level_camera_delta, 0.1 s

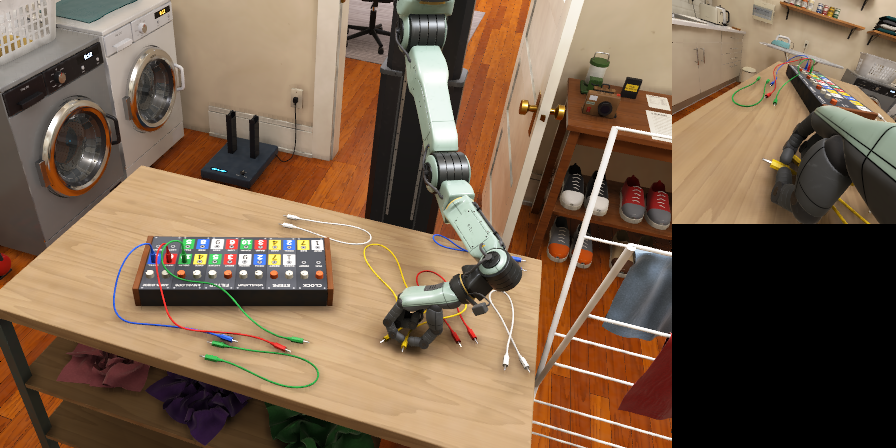R 207 976 873, -24 93 -28, -92 -12 38, 0, tips 22 42 128, 26 66 130, 8 54 76, -14 52 68. Base. Camera 993, 4 60 80, 100 -6 0

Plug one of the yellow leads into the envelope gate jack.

R504466506497495503501t502512494i501489493m500499500r500500500
